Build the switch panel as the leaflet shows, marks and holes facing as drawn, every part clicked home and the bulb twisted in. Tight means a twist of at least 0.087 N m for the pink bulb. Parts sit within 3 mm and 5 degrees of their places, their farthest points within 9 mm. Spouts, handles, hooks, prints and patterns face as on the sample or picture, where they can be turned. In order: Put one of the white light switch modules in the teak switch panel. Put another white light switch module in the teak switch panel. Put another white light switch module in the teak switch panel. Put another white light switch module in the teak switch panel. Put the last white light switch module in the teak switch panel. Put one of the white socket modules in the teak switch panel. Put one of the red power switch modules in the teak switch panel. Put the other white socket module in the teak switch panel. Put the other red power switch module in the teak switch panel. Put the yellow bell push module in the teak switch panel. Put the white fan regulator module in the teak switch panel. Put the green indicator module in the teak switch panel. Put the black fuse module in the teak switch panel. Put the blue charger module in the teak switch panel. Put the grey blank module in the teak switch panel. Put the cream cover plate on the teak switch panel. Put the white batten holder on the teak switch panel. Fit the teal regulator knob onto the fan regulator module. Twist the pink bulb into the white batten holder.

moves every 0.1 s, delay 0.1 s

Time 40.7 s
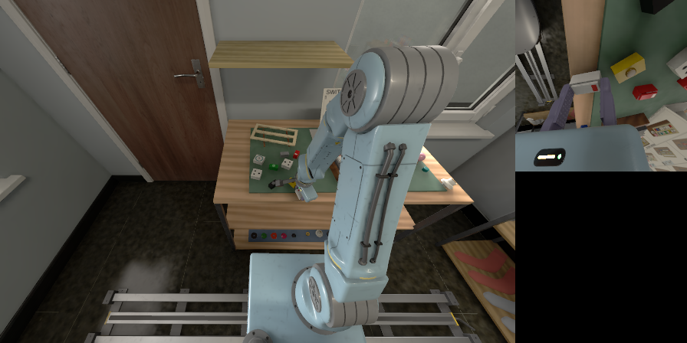C550 R545656351500597523465478591041e545532305

R530484522496504501500
R536485527495505501500e523503505
R540486530495505501500
R541487530496505501500
R540487530496504500500
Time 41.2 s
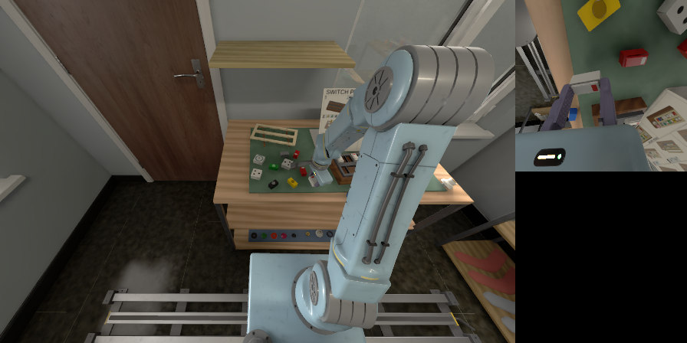C550 R561648363500599516472485595041e555533305

R541488531496505500500
R541489531495505500500
R541489530495505501500
R541490530496505500500
R541492530496505500500
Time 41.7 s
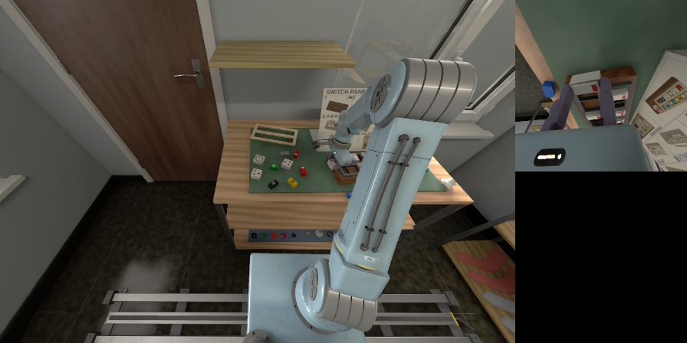C550 R584641379500600507480493598041e564539315

R537496528496505500500
R532501523497504500500
R520505515498502500500
R510508508499501500500
R503505503
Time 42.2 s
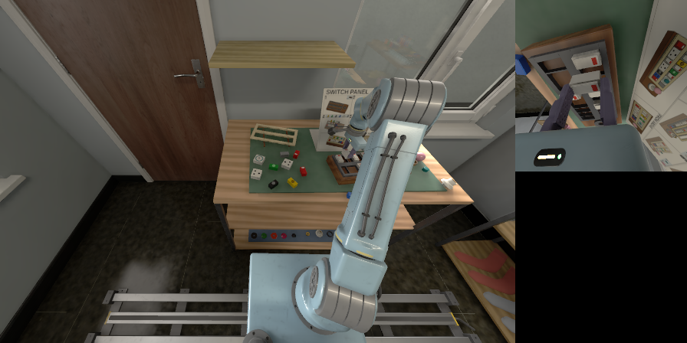C550 R602640392500600500488500599041e572551326

R501502501
R500501500
hold
hold
hold
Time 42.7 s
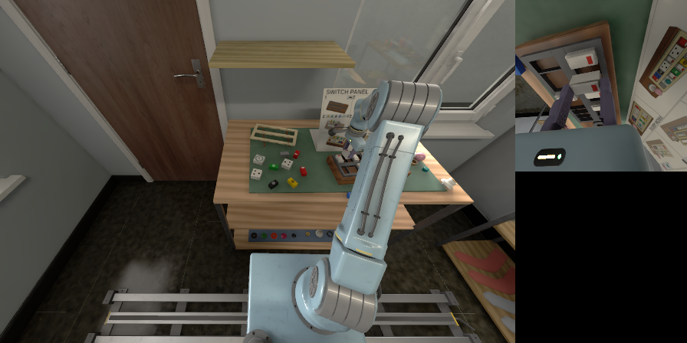C550 R603642393500600500488500599041e573552327

hold
R499505499
R499510498500501500500
R499515499
R500516500
R500517501
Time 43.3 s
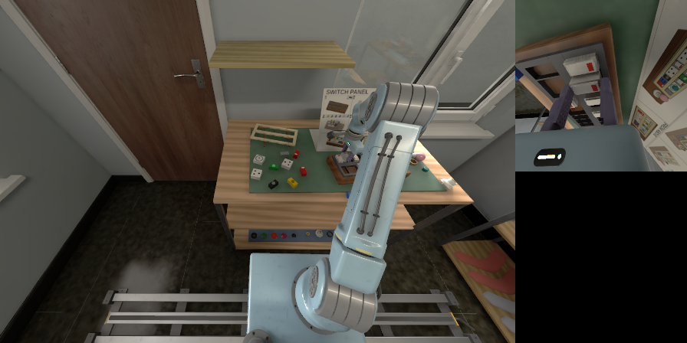C550 R602646393500600500489500599041e573553329

R500516500
R500516500
R500520501
R500521501
hold
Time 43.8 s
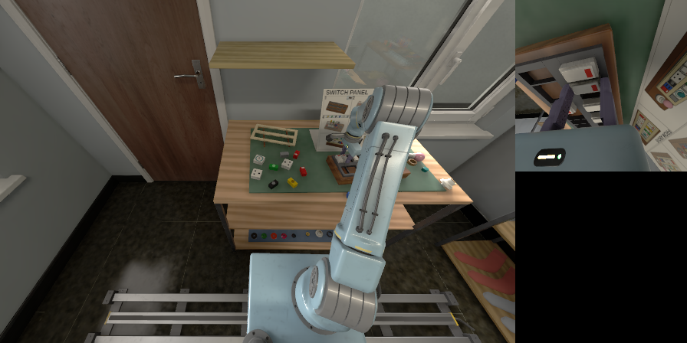C550 R603649393500600499489501599041e574555331

hold
R500511501
R500502501501500500510
R500500501501500500506
hold
hold
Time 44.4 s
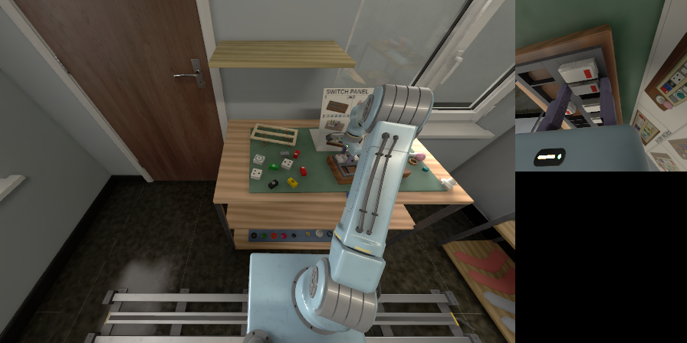C550 R602649393500600499489501599047e573555330

R500499500
hold
R500499502
R500492502
R499485501
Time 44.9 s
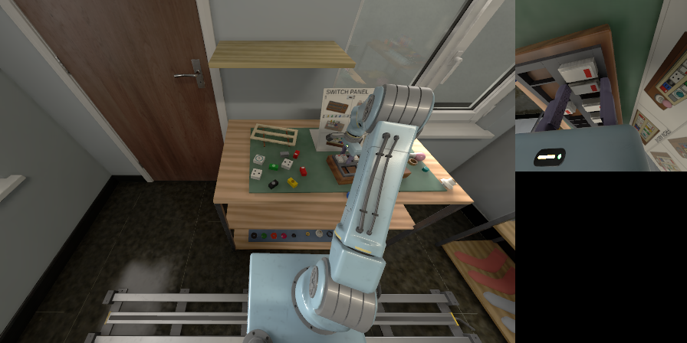C550 R603649393500600500489500599047e573555330

R497483500500499500500
R493487500500497500500
R483492499500493500500
R473496499500489500504
R462500499500485500500
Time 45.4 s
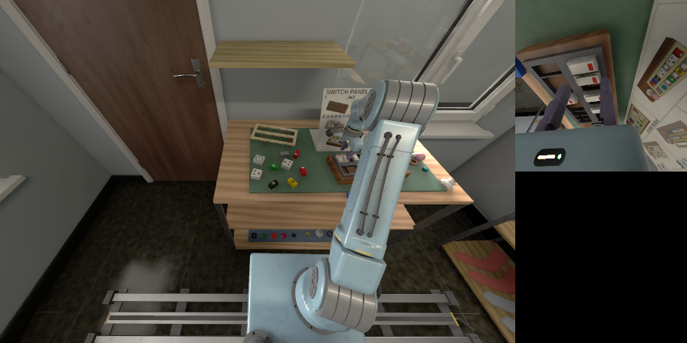C550 R597642393500600500481500598047e569550327

R455503498500482500500
R452505498500481500500
R450506499500480500500e485495498
R451507499500481500500
R451507498500481500500
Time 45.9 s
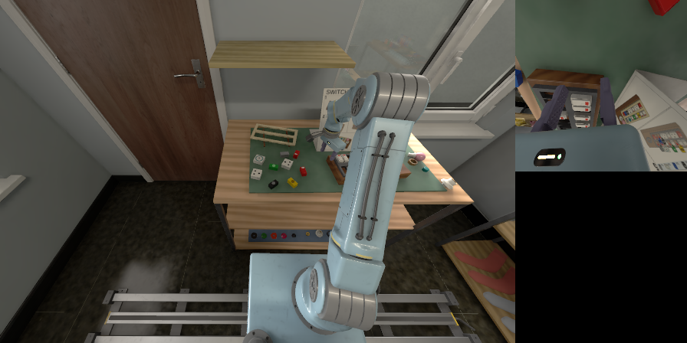C550 R575643393500600500452500588051e562547326

R451507498500480500500
R451507498500480500500
R452509498500481500500
R454509499500482500500
R460509499500485500500
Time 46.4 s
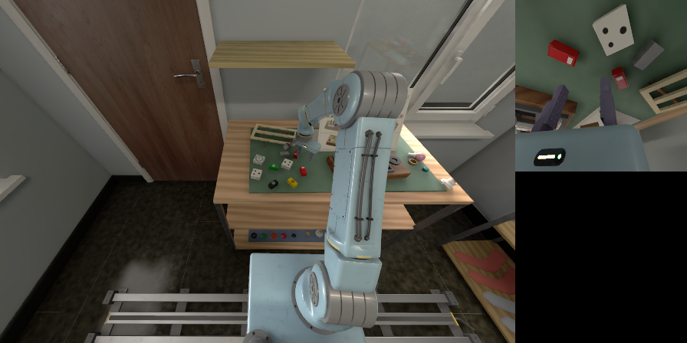C550 R545648392500600500421500561051e550548327

R469509499500488500500
R480508499500492500500
R490507500500496500500
R496504500
hold
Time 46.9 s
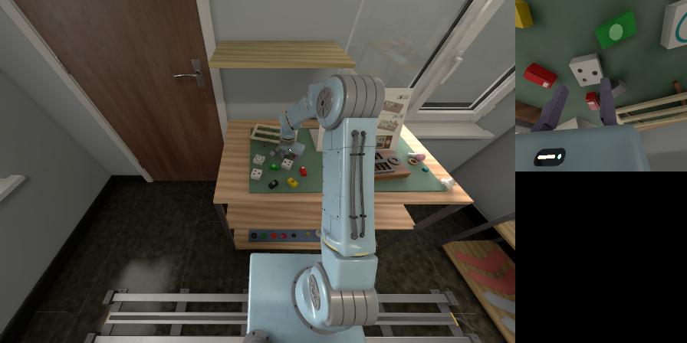C550 R533652392501600500412500548051e546549329

R500501500
hold
hold
hold
R500500500500499500500
R500501500
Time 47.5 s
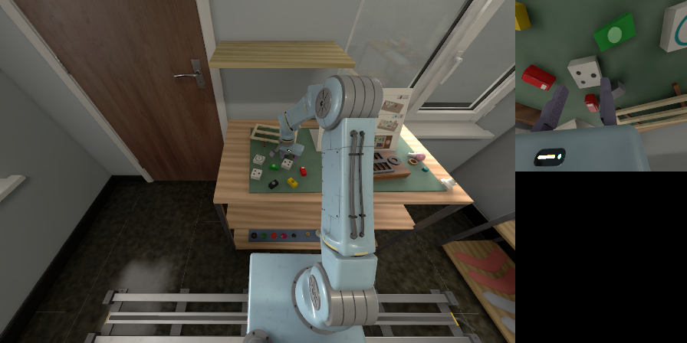C550 R533653391500600500412500548051e545550329

R501508500
R501515500
R501515499
R501509499500500500460
R501504500500500500460
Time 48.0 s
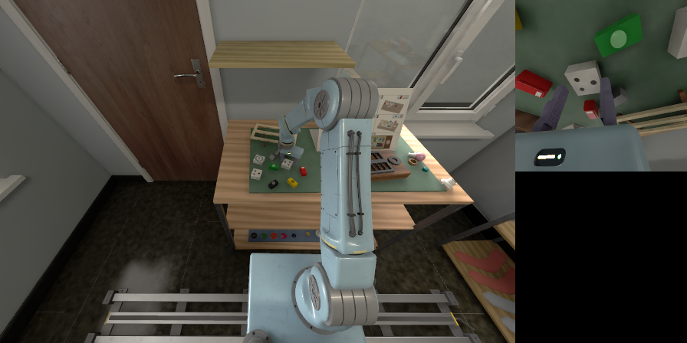C550 R533658391500600500412500547051e546552332

R500501500500500500460
R500500500500500500460
R500500500500500500490
R500500500500500500490
R500499500500500500490
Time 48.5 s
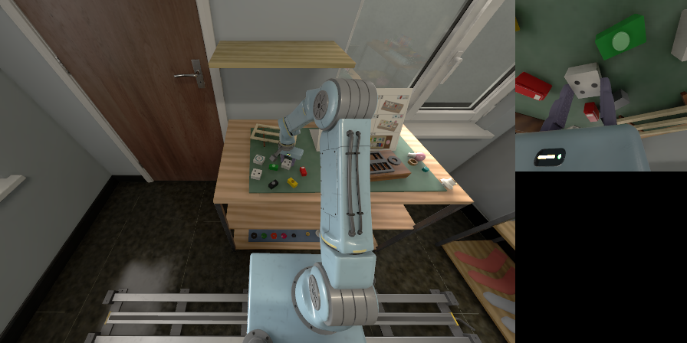C550 R533658391500600500412500547041e546552332

R501494500
R503488500500501500500
R513482498500505500500
R526478495500510500500
R540479492500515501500
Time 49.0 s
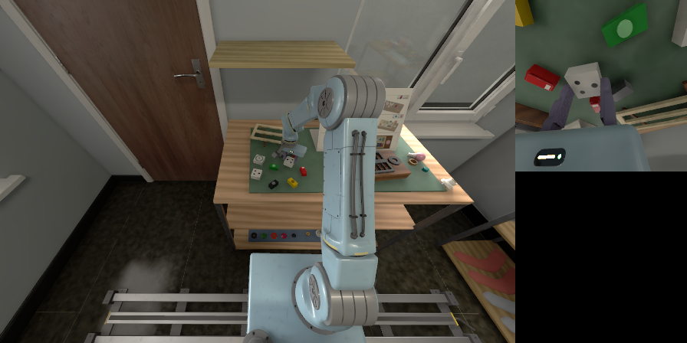C550 R538652391500600500414500552041e547550329

R547483492500517501500
R552486491499519500500
R553488490499520500500e522493488
R554489490500520499500e522494489
R553490490500519500500
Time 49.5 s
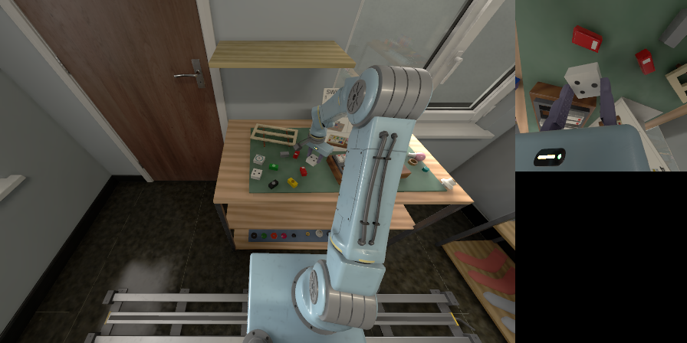C550 R564644386500600500437500578041e557543322

R552490491500519500500
R554490491500520500500
R553492490500520500500
R552494490500519500500
R547498492500517499500
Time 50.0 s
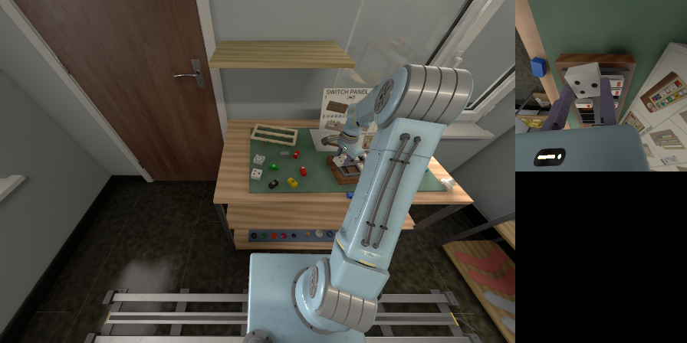C550 R593639380500600500470500595041e568542317

R537502494500514499500
R524506496500509500500
R512509498500504500500
R504507499
hold
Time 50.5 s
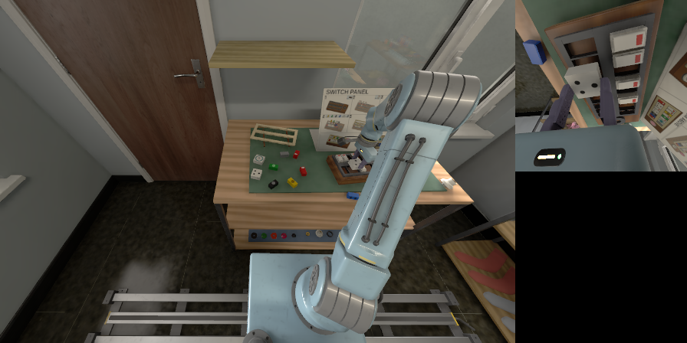C550 R608641377500600500488500599041e574544318

hold
hold
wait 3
R500505500500501500500
R500511500
R500515500
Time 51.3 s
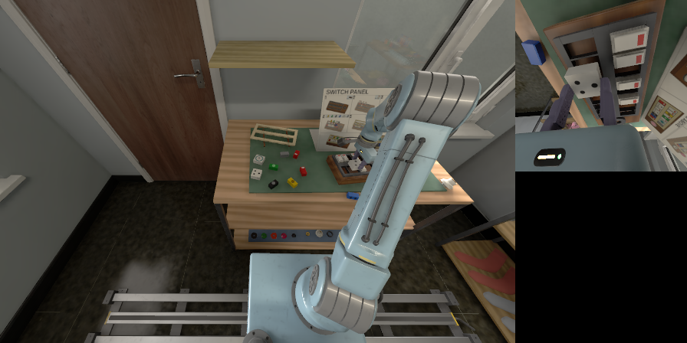C550 R608642377500600500488500599041e574545319

R500516500
R500516500
R500517501
R500519501
R500521501
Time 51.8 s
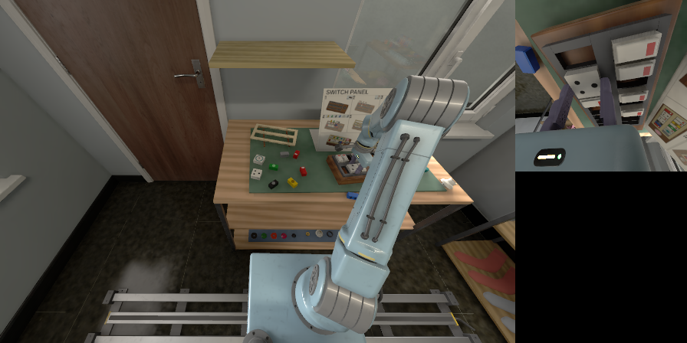C550 R608649378500600500488500599041e576548322

hold
R500522501
hold
hold
R500511501
R500502501501500501510
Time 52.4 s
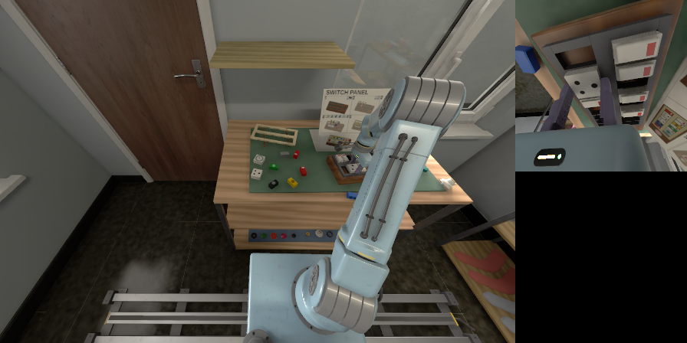C550 R608649378501600499489501599041e576548323

R500500501501500501505
hold
hold
hold
R499500501
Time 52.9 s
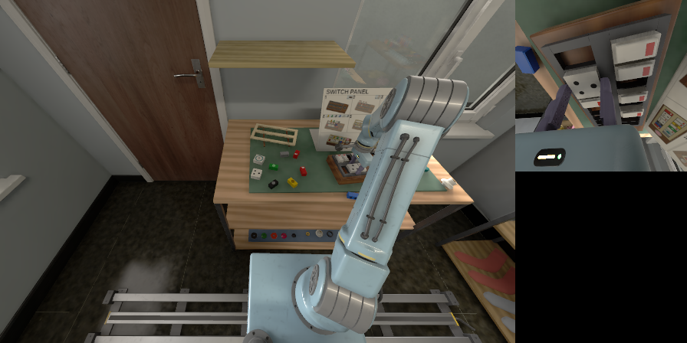C550 R608649377500600500489500599046e576548322

R499499502
R500492502
R500485500
R497484500
R491487501
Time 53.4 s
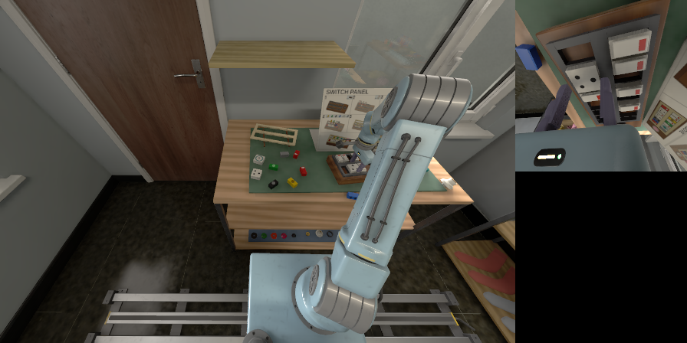C550 R607645378500600500489500599046e575546321

R479492502
R467498502500500500505
R458503504
R453506504
R449509504
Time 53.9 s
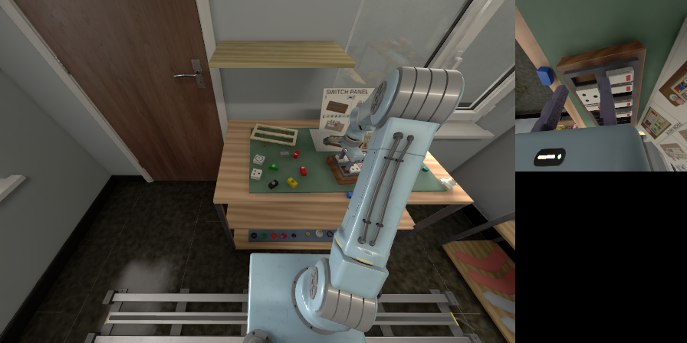C550 R589643380500600500489500599051e564543319

R449510504e479499504
R449511504e479501505
R450511504e477502506
R455512504e478504507
R465511503e483505507
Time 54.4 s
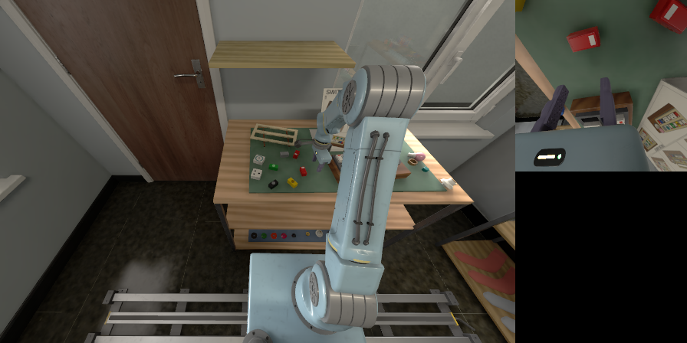C550 R562649382500600500489500599051e552543322

R477510502e489505506
R487508501500500500500e494504505
R496505500
R498502500
hold
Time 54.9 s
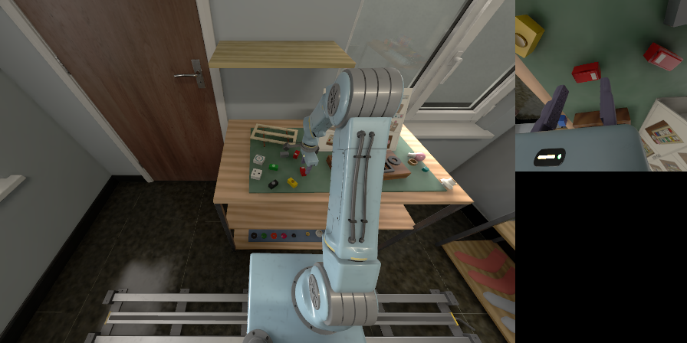C550 R555652383500600500489500599051e549545324

hold
hold
R500509499
R500517499
R500516499
R500509500500499500500
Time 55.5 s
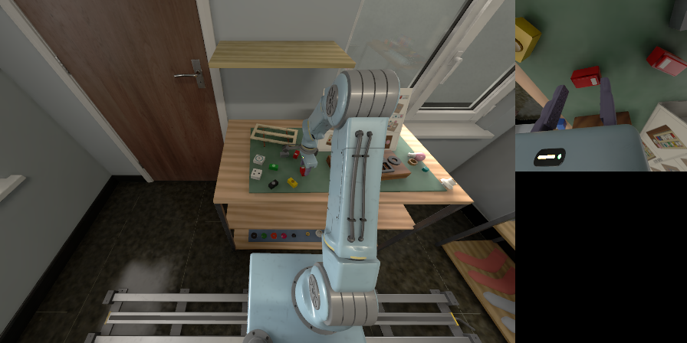C550 R555656382500600500489500599051e549546326

hold
R500501500
R500500499500500500460
R500500500500500500460
R500500500500500500460
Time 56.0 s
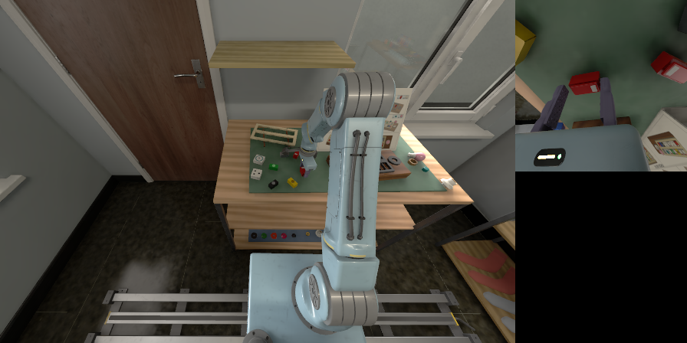C550 R555659382500600500488500599051e549547327

R500500500500500500460
R500500500500500500490
R500500500500500500490
R500500500500500500490
R501496500
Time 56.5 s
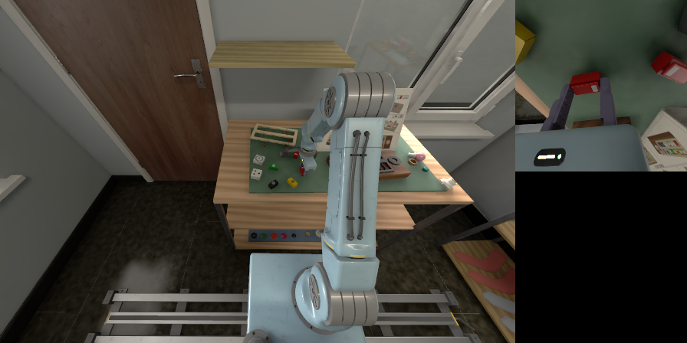C550 R555659382500600500488500599041e549547327

R503491500
R511485499
R521483497
R533481496
R540482495
